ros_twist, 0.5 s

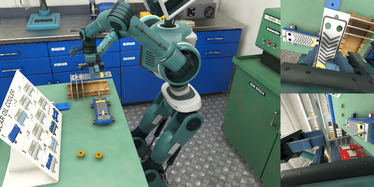R 367 -71 153, 1 100 1, 0 1 -100, 18. L 397 -58 162, 0 0 -100, 0 -100 0, 55. Base. Camera 457 1102 750, -22 -82 -52, -97 25 2

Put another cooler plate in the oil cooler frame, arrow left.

right_twist: {linear: {x: 0.004, y: -0.074, z: -0.003}, angular: {x: -0.11, y: -0.10, z: 0.10}}
right_gripper: {position: 0.018}
left_twist: {linear: {x: -0.002, y: 0.059, z: -0.002}, angular: {x: 0.00, y: 0.00, z: -0.10}}
left_gripper: {position: 0.049}
cmd_vel: {linear: {x: 0.000, y: 0.000}, angular: {z: 0.000}}
